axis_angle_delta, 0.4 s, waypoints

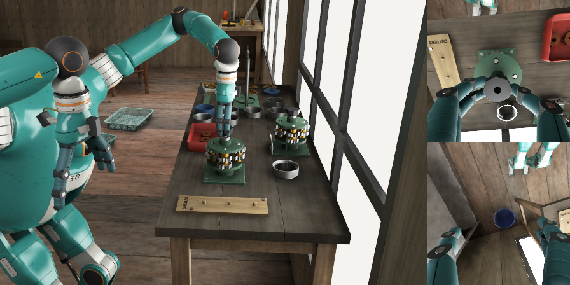R 387 -299 247, 1 1 -100, 0 100 1, 126, tips 0 -75 146, 12 74 147, -12 74 147. L 490 254 163, 0 1 -100, -15 99 1, 37, tips 0 27 145, 12 -27 146, -12 -27 146. Base. Camera 841 -865 633, -30 86 -41, 94 33 1

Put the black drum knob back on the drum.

right position: 0.0 0.0 0.0
left position: 0.1 0.1 -0.2; rotation: 0.00 0.00 -1.00 23.5; gripper: 2.3; thumb: 0.0 -1.9 -0.6; index: 0.0 1.5 -0.4; middle: 0.0 1.5 -0.4
base: 0.0 0.0 0.0
